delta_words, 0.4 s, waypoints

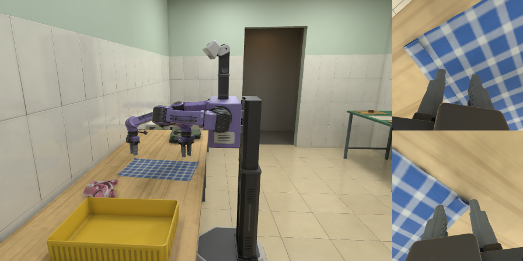R -431 560 1646, -1 100 1, -65 -1 76, 33. L -67 538 1539, -1 100 0, -75 0 -66, 34. Base. Camera 616, 0 24 97, 100 1 0

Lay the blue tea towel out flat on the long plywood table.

R right 2 down 2 near 1 tipnear 1 cw 8 tipright 1 L right 68 down 24 away 24 cw 4 B500500500
